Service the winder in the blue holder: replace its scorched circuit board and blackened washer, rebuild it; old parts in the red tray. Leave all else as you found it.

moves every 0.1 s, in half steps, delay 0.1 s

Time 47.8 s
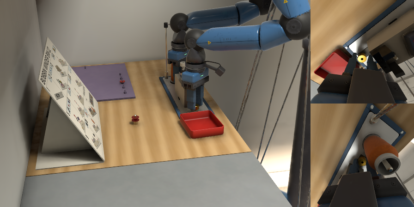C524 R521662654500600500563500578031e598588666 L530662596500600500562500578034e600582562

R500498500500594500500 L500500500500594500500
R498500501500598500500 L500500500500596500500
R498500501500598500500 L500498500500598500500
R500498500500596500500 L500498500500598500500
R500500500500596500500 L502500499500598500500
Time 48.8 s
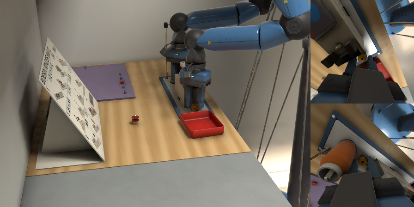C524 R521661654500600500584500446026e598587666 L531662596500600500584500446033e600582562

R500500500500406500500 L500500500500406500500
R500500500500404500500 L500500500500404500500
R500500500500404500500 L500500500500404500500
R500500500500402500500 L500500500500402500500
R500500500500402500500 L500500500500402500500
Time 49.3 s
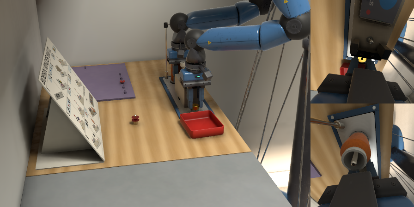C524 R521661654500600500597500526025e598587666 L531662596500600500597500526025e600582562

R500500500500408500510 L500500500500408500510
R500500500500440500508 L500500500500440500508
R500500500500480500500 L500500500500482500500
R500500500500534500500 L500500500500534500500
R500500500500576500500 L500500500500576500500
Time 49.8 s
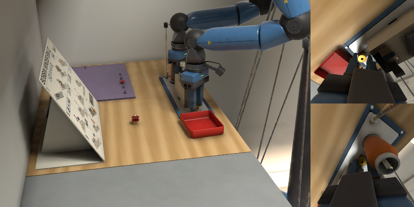C524 R521661654500600500562500578035e598587666 L531662596500600500562500578035e600582562

R500500500500594500500 L500498500500594500500
R500500500500598500500 L500498500500596500500
R500500500500598500500 L500500500500598500500
R500500500500596500500 L500500500500598500500
R500498500500596500500 L500500500500596500500
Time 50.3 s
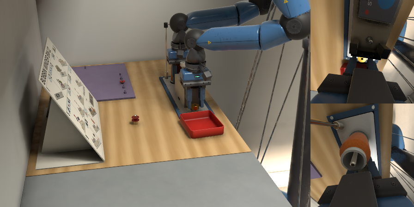C524 R521661654500600500600500506033e598587666 L531662596500600500600500506033e600582562

R502498499500592500467 L500500500500590500467
R502500499501560502500 L500500500500560500500
R500500500501526502500 L500498500500526500500
L500498500500508500500
hold
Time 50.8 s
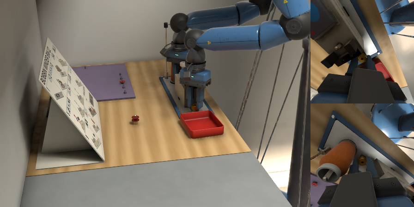C524 R521661654500600500583500444025e598587666 L531662596500600500583500445025e599582562

hold
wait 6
R500500500500460500500 L500496500501458502500
R500500500500418500500 L500496500501418502500
R500500500500404500500 L500496500500404500500
R500500500500404500500 L500496500500404500500
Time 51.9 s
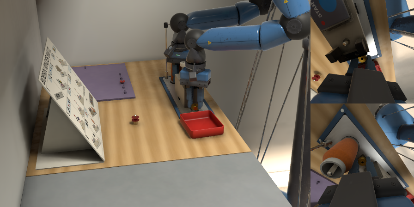C524 R521661654500600500596500472025e598588666 L531662596500600500596500472025e600582562

R500500500499402498500 L500496500500402500500
R500500500499402498500 L500496500500402500500
R500500500500402500500 L500496500500402500500
R500500500500408500510 L500496500500410500510
R500500500500440500508 L500498500500442500508
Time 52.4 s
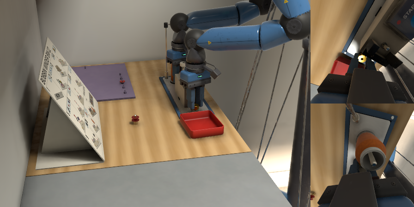C524 R521661654500600500580500560025e598588666 L531662596500600500580500560025e600582562

R500500500500482500500 L500498500500480500500
R500500500500534500500 L500498500500532500500
R500500500500576500500 L500498500500576500500
R500498500500594500500 L500500500500594500500
R500498500500598500500 L500500500500598500500
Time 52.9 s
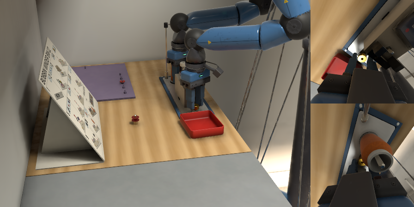C524 R521661654500600500582500558033e598587666 L530661596500600500581500558033e600582562

R500500500500598500500 L500500500500598500500
R500500500500596500500 L502500499500596500500
R500500500500596500500 L502498499500596500500
R500500500500592500467 L500498500500592500467
R502498499500560500500 L500500500500560500500
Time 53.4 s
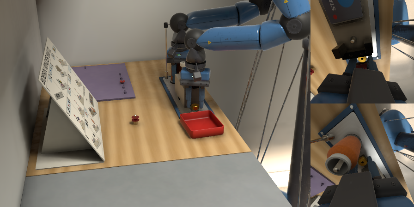C524 R521661654500600500595500470033e598587666 L531661596500600500595500470033e600582562

R502498499500518500500 L500500500500518500500
R501500502500466500500 L500500500500466500500
R501500502500424500500 L500500500500424500500
R500500500500406500500 L500500500500406500500
R500500500500402500500 L500500500500404500500
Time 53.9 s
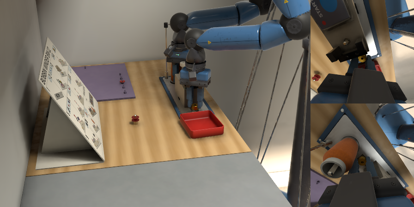C524 R521661654500600500596500471024e598587666 L531661596500600500596500472025e600582562

R500500500500404500500 L500500500500404500500
R500500500500404500500 L500500500500402500500
R500500500500402500500 L500500500500402500500
R500500500500408500510 L498500501500408500510
R500500500500440500509 L498500501500440500509
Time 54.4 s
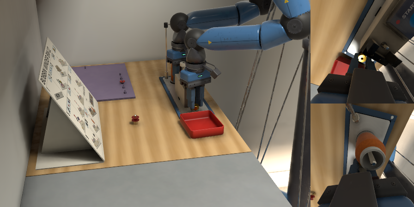C524 R521661654500600500580500559024e598587666 L531661596500600500580500560024e600582562

R500500500500482500500 L498500501500482500500
R500500500500534500500 L498500501500534500500
R500500500500576500500 L500500500500576500500
R500500500500594500500 L502500499500594500500
R500500500500598500500 L500498500500598500500
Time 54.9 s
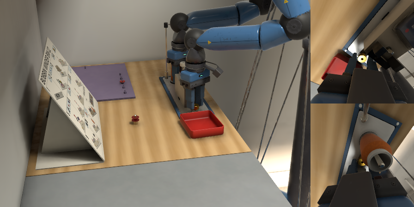C524 R521661654500600500582500558033e598588666 L530661596500600500581500558033e600582562

R500498500500596500500 L500498500500598500500
R500498500500596500500 L500500500500596500500
R500500500500598500500 L500500500500596500500
R500500500500592500467 L500500500500590500467
R500500500500560500500 L500500500501560502500
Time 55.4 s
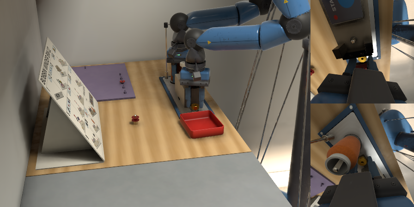C524 R521661654500600500595500469033e598587666 L530661596501600500595500470033e600582562

R500498500500526500500 L502500499501526502500
L502498499500508500500
hold
hold
hold
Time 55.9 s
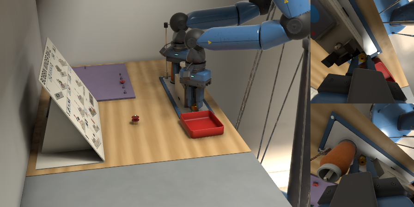C524 R521661654500600500583500444024e598587666 L531661596500600501583500444024e600582562

hold
R500500500500458500500 L500498500500458500500
R500500500500418500500 L500498500500418500500
R500500500500404500500 L500498500500404500500
R500500500500404500500 L500498500500404500500
R500500500500404500500 L500498500500404500500
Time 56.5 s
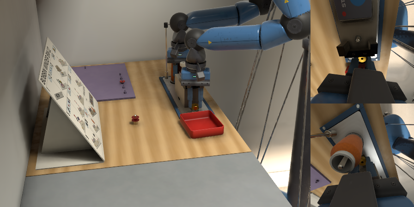C524 R521661654500600500600500499024e598587666 L531661596500600501600500499023e600582562

R500500500500402500500 L500498500500402500500
R500500500500402500500 L500498500500402500500
R500500500500408500510 L500498500500408500510
R500500500500440500509 L500500500500440500500
R500500500500482500500 L498500501500482500500
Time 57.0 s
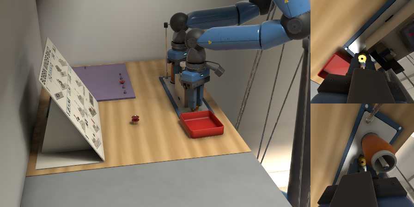C524 R521661654500600500565500576025e598587666 L531661596500600500565500576023e600582561

R500500500500534500500 L498500501500534500500
R500500500500576500500 L500500500500576500500
R500500500500594500500 L502498499500594500500
R500500500500598500500 L502498499500596500500
R500498500500598500500 L500500500500596500500
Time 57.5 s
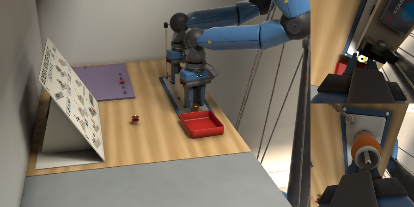C524 R521661654500600500594500533033e598587666 L530661596500600500594500533033e600582562

R500498500500596500500 L500500500500598500500
R500500500500596500500 L500500500500598500500
R500500500501592502467 L500500500500592500467
R500500500501560502500 L500500500500560500500
R500500500500518500500 L500500500500518500500
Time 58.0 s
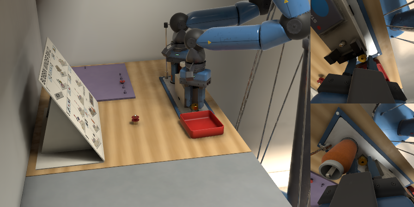C524 R521661654500600500586500449033e598587666 L530661596500600501586500449033e600582562

R501500502500466500500 L500498500500466500500
R500498500500424500500 L500498500500424500500
R500498500500406500500 L500498500500406500500
R500498500500402500500 L500498500498404501500
R500498500500402500500 L500498500500402500500
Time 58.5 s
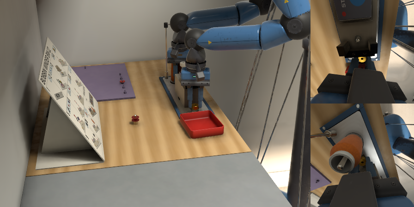C524 R521661654500600500600500499023e598588666 L531661596500600501600500499023e600582562

R500498500500404500500 L500498500500402500500
R500498500500404500500 L500498500500404500500
R500498500500410500500 L500498500500410500500
R500498500500444500500 L500498500500444500500
R500498500500480500500 L500498500500480500500
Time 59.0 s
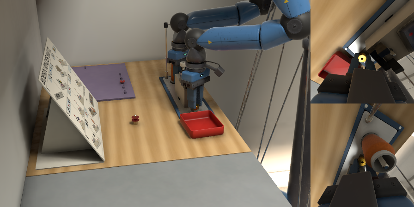C524 R521661654500600500566500575023e599588666 L531661596500600500566500575023e600582561

hold
hold
R500498500500496500510 L500498500500496500510
R500498500500500500500 L500498500500500500500
R500498500500536500500 L500498500500536500500
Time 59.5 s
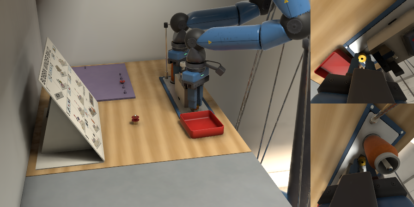C524 R521661654500600500562500578023e599588666 L531661596500600500562500579023e600582561

R500500500500576500500 L500498500500576500500
R501500502500594500500 L500500500500594500500
R501500502500596500500 L500500500500596500500
R502500499500598500500 L500500500500598500500
R502500499500598500500 L500500500500598500500
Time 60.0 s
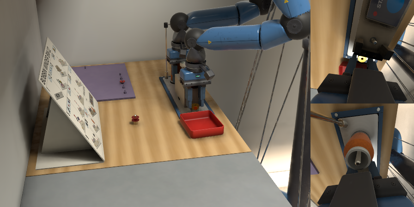C524 R521661654500600500599500515033e598588666 L530661596500600500599500516033e600582562

R500500500500596500500 L500500500500596500500
R500500500500590500467 L500500500500590500467
R500498500500560500500 L500500500500560500500
R500498500500520500500 L502500499500520500500
R500500500500468500500 L502498499500468500500
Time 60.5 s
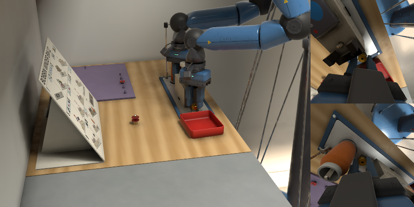C524 R521661654500600500584500446024e598587666 L531661596501600500584500446025e600582562

R500500500500424500500 L500498500500424500500
R500500500500404500500 L500498500500404500500
R500500500500402500500 L500498500498402501500
R500500500500402500500 L500498500498402501500
R500500500500402500500 L500498500500402500500
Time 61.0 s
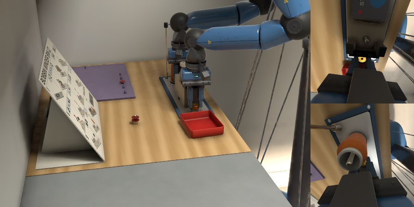C524 R521661654500600500599500517024e598587666 L531661596500600500599500517024e600582562

R500500500500402500500 L500498500500402500500
R500500500500410500510 L500498500500410500510
R500500500499440498500 L500498500500440500500
R500500500499480498500 L500500500500480500500
R500500500500534500500 L500500500500534500500
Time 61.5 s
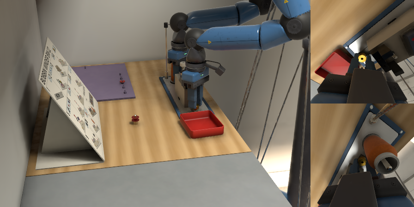C524 R521661654500600500562500578024e598587666 L531661596500600500562500579024e600582561

R500500500501578502500 L500500500500578500500
R500500500500594500500 L500498500500594500500
R502500499500596500500 L500498500500596500500
R500498500500598500500 L500500500500596500500
R500498500500598500500 L500500500500598500500
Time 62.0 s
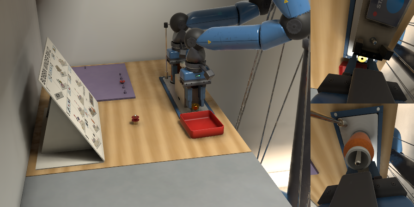C524 R521661654500600500599500515034e598587666 L530661596500600500599500516034e600582562

R500500500500596500500 L500500500500598500500
R500500500500590500466 L500500500500590500466
R500500500500560500500 L500500500500560500500
R500498500501520502500 L500498500500520500500
R500498500501466502500 L500498500500466500500
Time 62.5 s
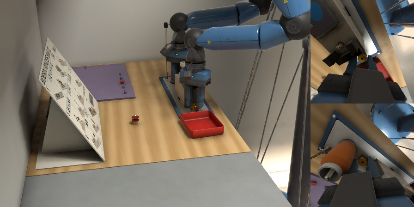C524 R521661654500600500584500446034e598587666 L531661596500600500584500446026e600582562

R500498500500424500500 L500498500501424502500
R500498500500406500500 L500496500500406500500
R500498500500402500500 L500496500500402500500
R500496500500402500500 L500496500500402500500
R502496499500404500500 L500496500500402500500
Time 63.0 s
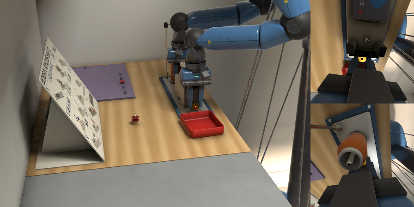C524 R521661654500600500598500517024e599588666 L531661596500600500598500517024e600582562

R502498499500404500500 L500494500500402500500
R500498500500408500500 L500494500500410500500
R501498502500442500500 L500494500500444500500
L500494500500480500500
hold
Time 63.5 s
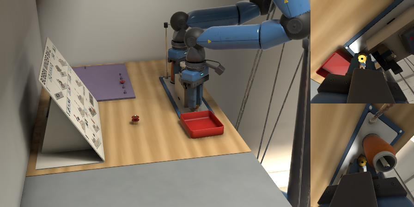C524 R521660654500600500563500578024e599588666 L530660596500600500563500578025e600582562

hold
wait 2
L503502501
R500500500
hold
hold
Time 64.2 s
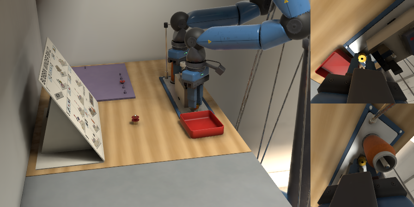C524 R521660654500600500563500577024e599588666 L531661596500600500563500578025e600582561

hold
R500498500500516500500 L500496500500498500500
R500496500500532500500 L500492500500496500500
R500494500500538500500 L500490500500496500500
R500496500500538500500 L500492500500496500500
R500496500500536500500 L502494499
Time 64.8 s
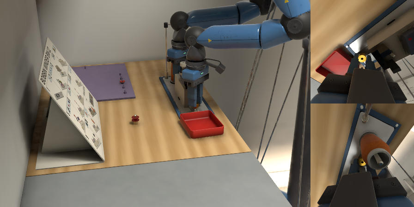C524 R521660654500600500577500564024e599588666 L531659596500600500561500579025e600582561

R500496500500536500500
R500496500500538500500
R502496499500538500500
R502496499500538500500
R500496500500534500500
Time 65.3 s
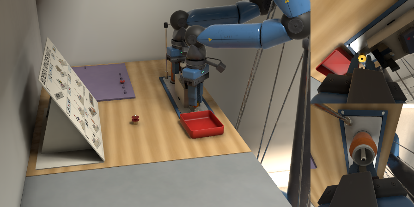C524 R521659654500600500595500532024e599588666 L531659596500600500560500580025e600581561

R500498500500520500500
R500498500
hold
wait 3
R500500500
hold
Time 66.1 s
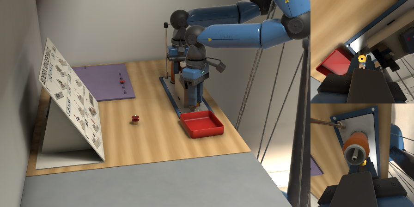C524 R521659654500600500599500517024e599588666 L531659596500600500560500580025e600581561

R500500500
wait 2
R519500501 L518500503
R536500502 L534500506
R541502504 L540502505
R536506502 L537506504
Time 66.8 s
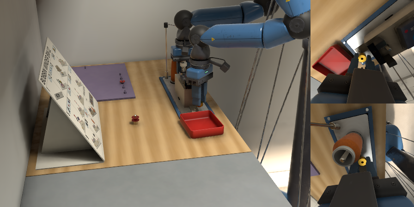C524 R525659655500600500599500517024e603589667 L535659597500600500560500580025e601580557

R522514501 L523514503
R507520500 L506520503
R500520500 L499518503
R498514501499502498512 L498514501500500500512
hold
